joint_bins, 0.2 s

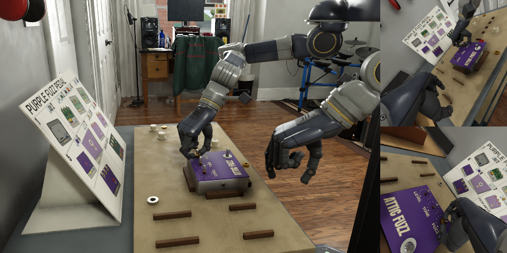R joints 29 77 -95 93 52 -60 46, 525 -24 56, -2 -2 -100, 89 46 -3, 5, tips 17 33 106, 18 60 108, 6 45 63, -10 43 56, -22 41 51. L joints 81 58 -76 128 62 -82 12, 397 225 131, 2 -1 -100, -91 42 -2, 28, tips 15 -17 124, 15 -76 125, 6 -43 74, -10 -40 66, -21 -39 59. Torso joints 486. Base. Camera 669 680 405, -17 -93 -34, -99 17 1

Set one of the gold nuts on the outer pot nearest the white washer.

105 124 132 127 98 73 217 0 128 128 128 128 128 128 128 128 128 128 128 128 128 128 128 128 128 128 128 128 128 128 73 128 128 128 128 128 128 128 128 128 128 128 128 128 128 128 128 128 128 128
